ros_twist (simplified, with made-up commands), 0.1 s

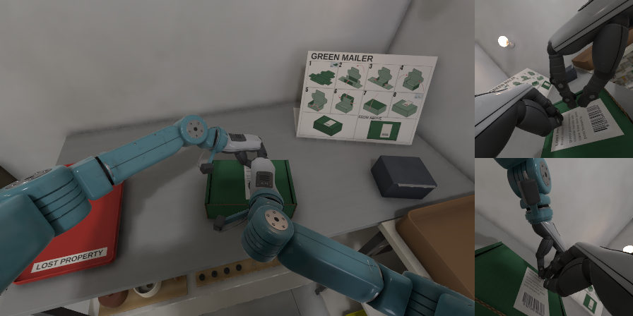R 480 -53 951, 54 -5 -84, 83 -10 55, 1, tips 16 38 124, 21 53 126, 4 53 125. L 539 -55 924, -1 -35 -94, -34 88 -33, 0, tips 15 -46 122, 22 -50 125, 8 -49 125. Base. Head 0 48. Camera 131 0 1410, 67 0 -74, 0 -100 0

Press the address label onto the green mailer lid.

right_twist: {linear: {x: 0.090, y: -0.001, z: -0.098}, angular: {x: 0.00, y: 0.00, z: 0.00}}
right_gripper: {position: 0.000}
right_thumb: {thumb_x: 0.000, thumb_y: 0.013, thumb_z: 0.000}
right_index: {index_x: 0.000, index_y: 0.000, index_z: 0.000}
right_middle: {middle_x: 0.000, middle_y: 0.000, middle_z: 0.000}
left_twist: {linear: {x: 0.015, y: 0.003, z: -0.035}, angular: {x: 0.00, y: 0.00, z: 0.00}}
left_gripper: {position: 0.000}
left_thumb: {thumb_x: -0.011, thumb_y: 0.080, thumb_z: 0.050}
left_index: {index_x: 0.010, index_y: -0.060, index_z: 0.040}
left_middle: {middle_x: -0.002, middle_y: -0.030, middle_z: 0.020}
cmd_vel: {linear: {x: 0.000, y: 0.000}, angular: {z: 0.00}}
head: {pan: 0.00, tilt: 0.00}
